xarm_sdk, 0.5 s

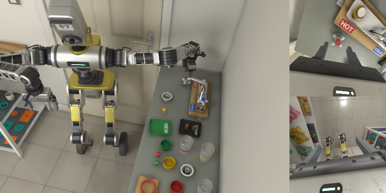R 388 -111 258, 0 0 -100, 0 -100 0, 110. L -48 624 97, 0 0 -100, 99 17 0, 58. Camera 1116 371 1190, -66 -1 -75, -3 100 2
right.set_servo_cartesian([388.4, -110.7, 258.0, 180.0, 0.1, -0.1])
right.set_gripper_position(850)
left.set_servo_cartesian([-48.2, 624.1, 96.8, -179.8, -0.1, 99.9])
left.set_gripper_position(451)

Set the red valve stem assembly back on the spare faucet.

right.set_servo_cartesian([388.4, -110.7, 258.1, 180.0, 0.1, -0.2])
left.set_servo_cartesian([-48.2, 626.2, 49.8, -180.1, 0.3, 100.4])
